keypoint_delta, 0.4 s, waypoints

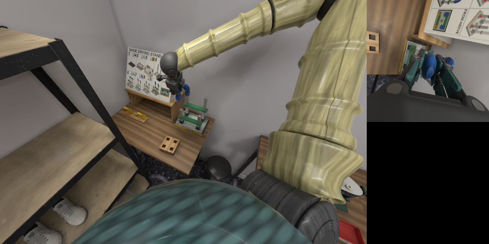R -40 403 602, 4 86 51, 40 -48 78, 24. Base. Head -25 48. Camera 753, 0 74 67, 100 0 0

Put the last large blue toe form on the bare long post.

R643473533506496506498506491 B500500500 E500500
